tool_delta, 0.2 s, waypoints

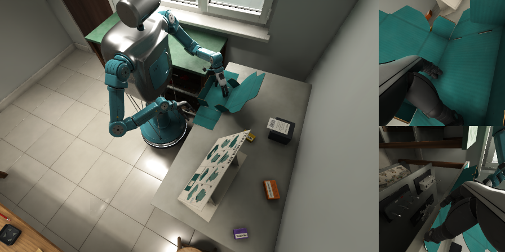R -52 1006 687, 62 69 -37, 44 9 90, 42, tips 15 7 126, 15 85 127, 6 43 73. L 161 1010 885, 2 100 -2, -46 3 89, 96, tips 15 9 123, 21 -102 125, 4 -102 125. Base. Camera 1805, -5 86 51, 100 6 0

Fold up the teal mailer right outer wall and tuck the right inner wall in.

R509500534500498500501t500502500i500497500m500500502 L500503514497500498485t502495501i500500500m499505502 B500500500
